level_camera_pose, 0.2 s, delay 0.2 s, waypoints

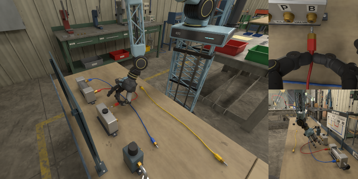R -97 532 574, -44 85 -29, -56 -1 83, 0, tips 0 -13 159, 30 94 176, 0 7 161, -30 95 176. Base. Camera 1439, 0 60 80, 100 1 0
R476633393456585471444499583000t500500500i500500500m500500500r500500500 B500500500

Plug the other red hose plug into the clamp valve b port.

R475633393455585471444499583000t500523483i500495502m500464470r500495502
